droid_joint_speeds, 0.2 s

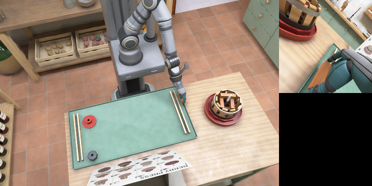R joints -90 26 -51 136 32 -4 14, 378 215 60, -1 9 -100, 100 3 0, 49, tips 13 -2 105, 12 82 105, 5 37 55. Torso joints 586. Base. Camera 940 -107 1128, -51 8 -85, 24 97 -5

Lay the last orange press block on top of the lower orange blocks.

[-0.10, -0.01, -0.10, 0.02, 0.02, 0.03, -0.01, 0.58, 0.000, 0.000, 0.000, 0.000, 0.000, 0.000, 0.000, 0.000, 0.000, 0.000, 0.000, 0.000, 0.00]
